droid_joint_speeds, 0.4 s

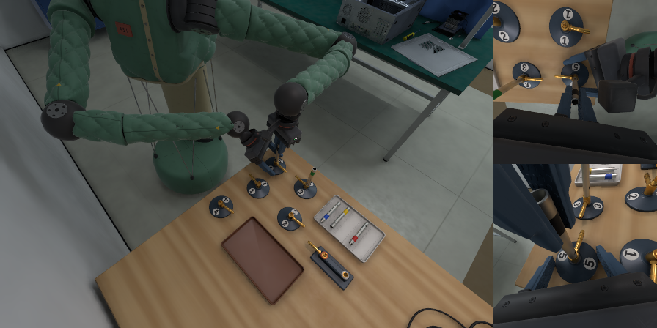R joints 76 -19 -101 92 41 -46 50, 432 594 18, 14 73 -67, 98 -19 0, 78. L joints -49 70 55 131 82 -101 -21, 432 596 107, 0 0 -100, -72 -70 0, 13. Torso joints 599. Camera 946 575 735, -56 -10 -82, -20 98 2

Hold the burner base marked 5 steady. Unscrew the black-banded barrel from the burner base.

[0.00, 0.00, 0.00, 0.00, 0.00, 0.00, 0.00, 0.37, 0.02, 0.00, -0.02, -0.01, 0.00, -0.01, 0.49, 1.00, 0.000]
